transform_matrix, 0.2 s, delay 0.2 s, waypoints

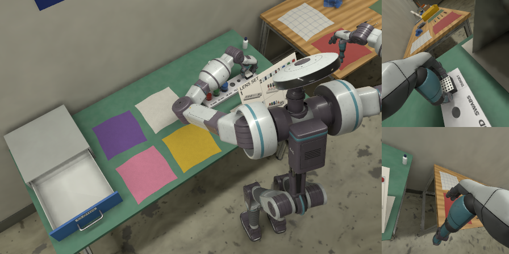R 518 -502 281, 0 0 -100, 99 -15 0, 119, tips 21 -14 152, 30 130 154, 6 130 155. L 700 -72 48, 1 1 -100, -32 95 1, 45, tips 21 -24 153, 30 -89 155, 6 -90 154. Base. Camera -620 606 1742, 52 -11 -85, -28 -96 -5
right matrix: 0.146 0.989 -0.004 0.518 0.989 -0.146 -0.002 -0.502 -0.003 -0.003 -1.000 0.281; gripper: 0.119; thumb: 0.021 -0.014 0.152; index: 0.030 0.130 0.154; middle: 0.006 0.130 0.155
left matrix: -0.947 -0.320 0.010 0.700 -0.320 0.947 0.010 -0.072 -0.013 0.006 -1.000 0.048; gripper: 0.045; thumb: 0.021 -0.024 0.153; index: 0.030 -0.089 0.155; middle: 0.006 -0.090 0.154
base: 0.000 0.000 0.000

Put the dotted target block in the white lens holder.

right matrix: 0.142 0.990 -0.007 0.517 0.990 -0.142 0.002 -0.502 0.001 -0.007 -1.000 0.281
left matrix: -0.950 -0.312 0.005 0.701 -0.312 0.950 -0.001 -0.072 -0.004 -0.003 -1.000 0.042; gripper: 0.030; thumb: 0.022 -0.038 0.151; index: 0.030 -0.080 0.153; middle: 0.006 -0.085 0.153
base: -0.001 0.000 0.000
